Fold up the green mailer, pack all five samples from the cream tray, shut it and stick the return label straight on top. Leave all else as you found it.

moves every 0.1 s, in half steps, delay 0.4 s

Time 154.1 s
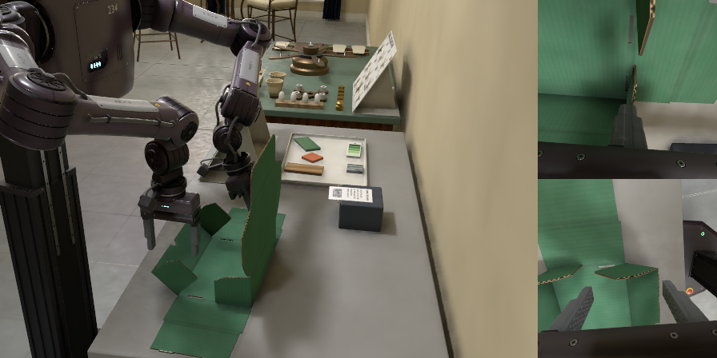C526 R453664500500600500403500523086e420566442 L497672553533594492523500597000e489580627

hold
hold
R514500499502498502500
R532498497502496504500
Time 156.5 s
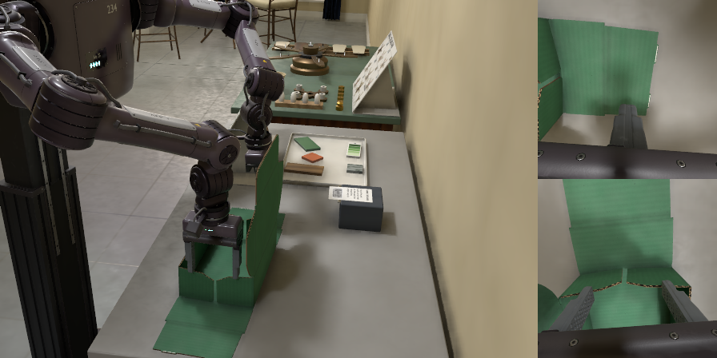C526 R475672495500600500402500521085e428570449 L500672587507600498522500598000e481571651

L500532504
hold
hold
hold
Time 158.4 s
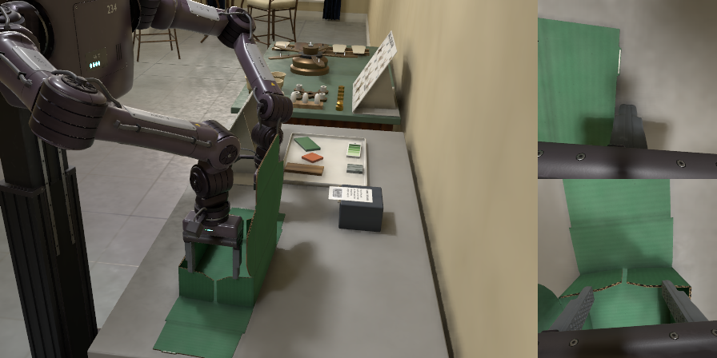C526 R475672495500600500402500521085e429570449 L502691598500600500521500598000e479577652

L497486486480500476500
L495476482470500478500
L494466480465498489500
L494460476464500501500
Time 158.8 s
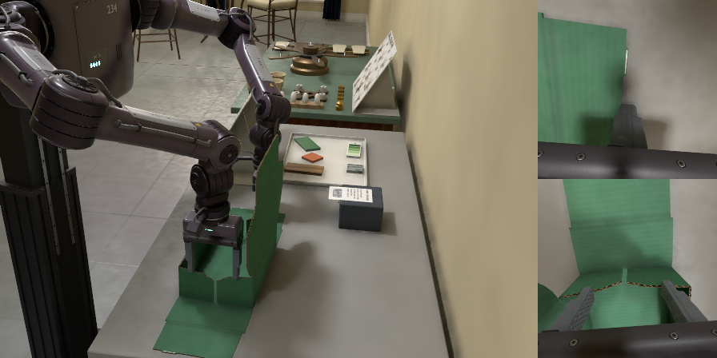C526 R475672495500600499402500521085e429570449 L502691596504600500520500598000e478578653

L493462468463502509500
L493466458463504515500
L487468441463506519500e498490504
L484470425467506519500e511500491
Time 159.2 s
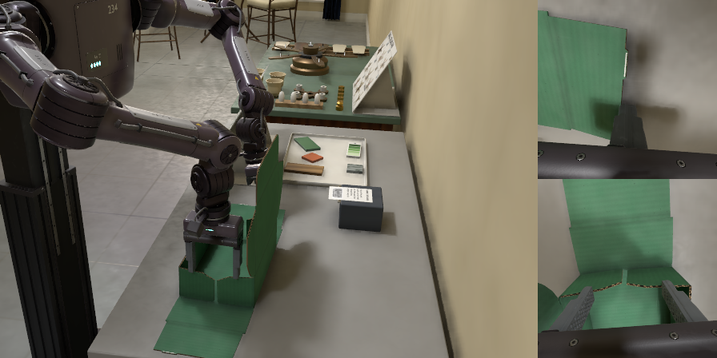C526 R476672495500600499402500521085e429570449 L502686595518597482520514597000e469573664

L483474419479506516500e521508482
L483472415487506511500
L481474413495506508500
L483478419499504508500
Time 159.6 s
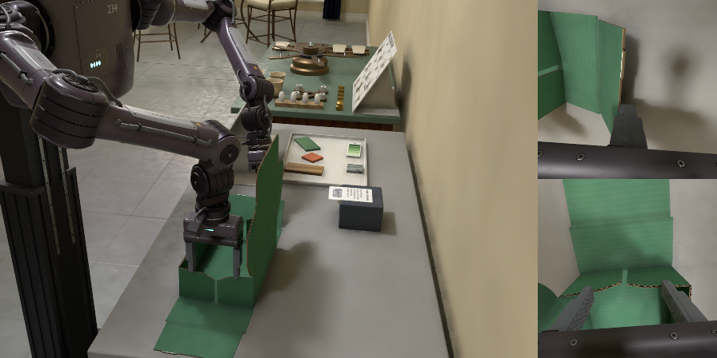C526 R476672495500600499402500521085e429570449 L500679589509590457519541589000e465569669

L488486449
L494494480
hold
hold
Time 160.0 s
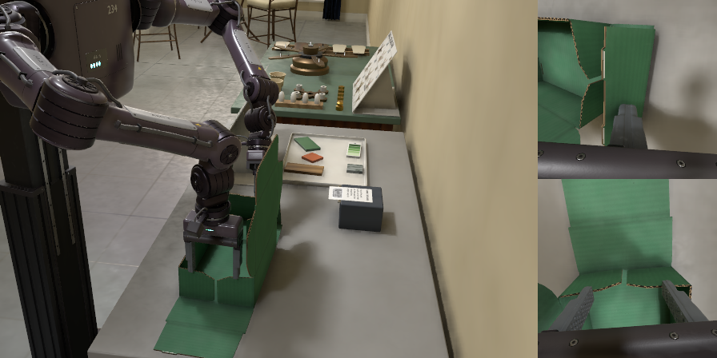C526 R475672495499600500402499521085e429570449 L497673572499586448518551584000e471572663

L506522530500502502500
L513544561502504504500
L515560567506504505500
L513566555510502505500e511512485
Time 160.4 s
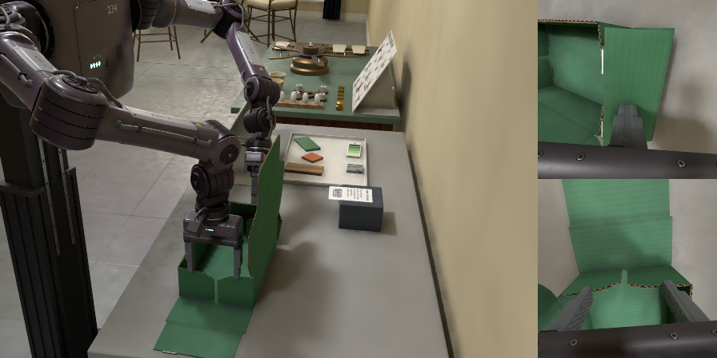C526 R476672495499600500402500521087e429570449 L495671566497586448518551584000e473573661

L506560526512502503500
L502546498512502501500
L496528480510502501500
L494510474506500500500
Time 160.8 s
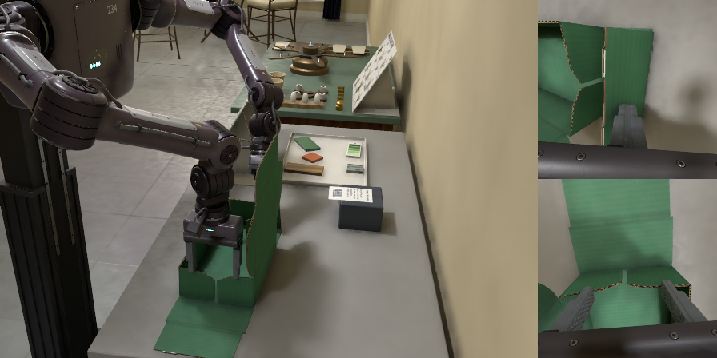C526 R476672495500600500402500522084e429570449 L498679576493586450518550585000e472574662

L496494478501496492500
L497480484497494486500
L496464480489494487500
L496454474483494491500
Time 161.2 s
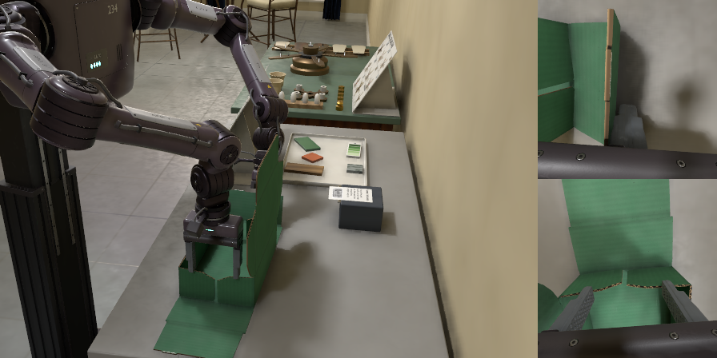C526 R476672495500600500402500522085e429570449 L498689579491590457519544588000e476577656

L495450464478496496500
L494450454476498500514
L496462452478500502500
L498478454480500504536
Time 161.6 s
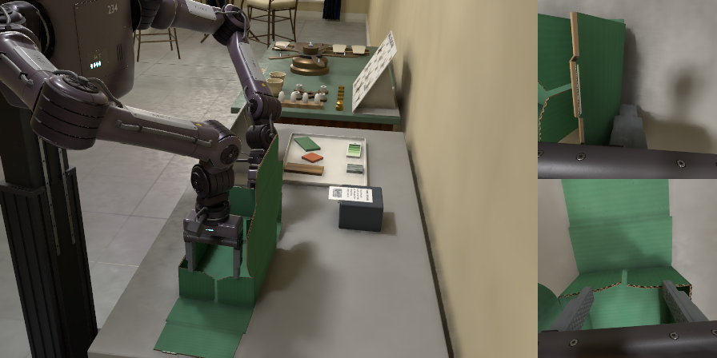C526 R476672495499600500402499522086e429570449 L498686575500589455519544588000e473576659

L499492462484500503500
L502498476488498501540
L505488494492496499528
L506474502494494495519
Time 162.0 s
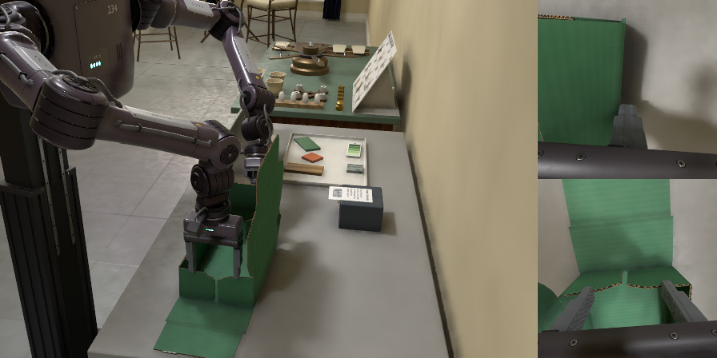C526 R476672495500600500402500522085e429570449 L496676567502581442517557580001e471575663

L501474484499492488500
L495484458509488483497e513502487
L491492441516486479500
L491498439524488478493
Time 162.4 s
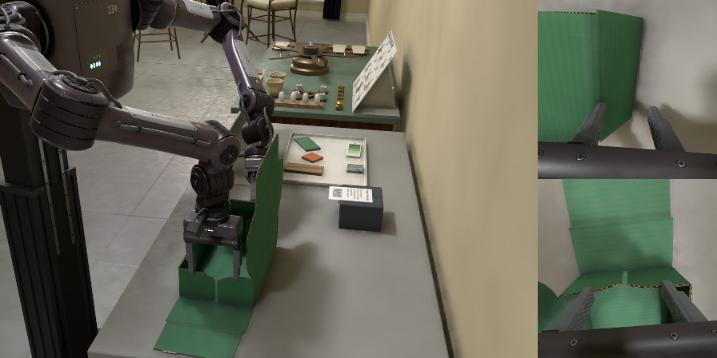C526 R476672494500600500402500522084e428570449 L497674562502575434516565575058e470576662

L492500452528490478500
L498502470532492479500
L499508486532494479500
L500514494532496479500
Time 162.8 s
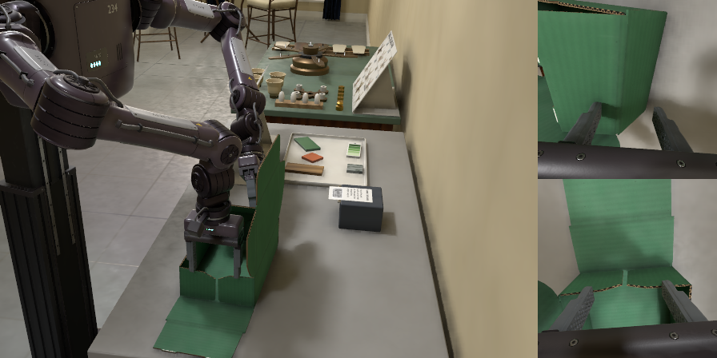C526 R476672495500600500402500522084e429570449 L496670555516578439517558579063e472576660

L498524500535496481500e528526429
L500534500537498485489
L500544502537498489500
L500556502533500491493
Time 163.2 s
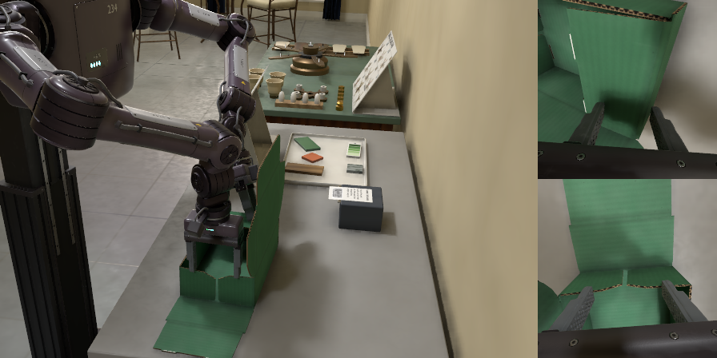C526 R476672495500600500402500522084e429570449 L496670548533585459520537591056e479582649

L502558506520500496500
L500550504
L500530504
L500506504502500500487
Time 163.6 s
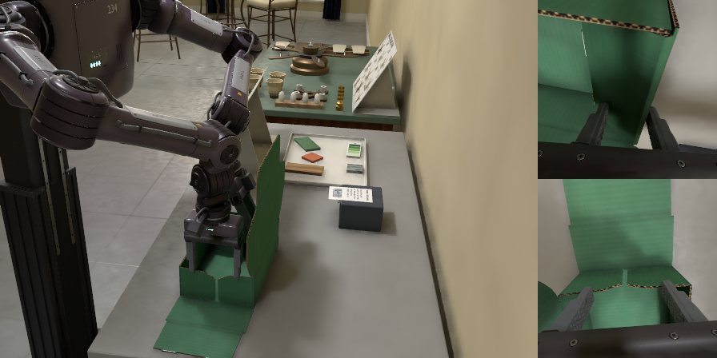C526 R476672495500600500402500522085e429570449 L496675549543588479521513597046e484589633

L501498508
L498496506500500500490
L501496510500500500490
L501496510500500500490e505488510
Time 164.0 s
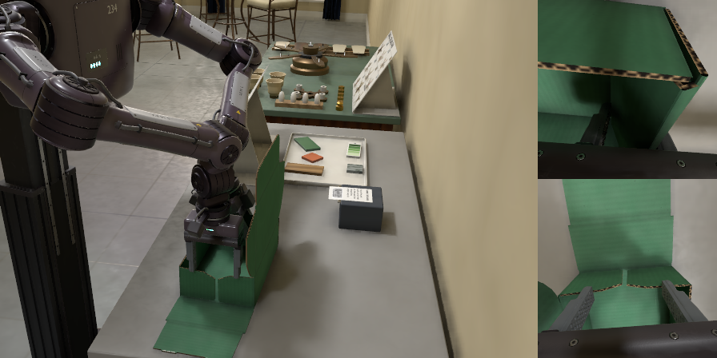C526 R476672495500600501402499522085e429570449 L496685549546588490520501598040e483594628

L501498510500500500491
L500498504500500500494
hold
L500498502
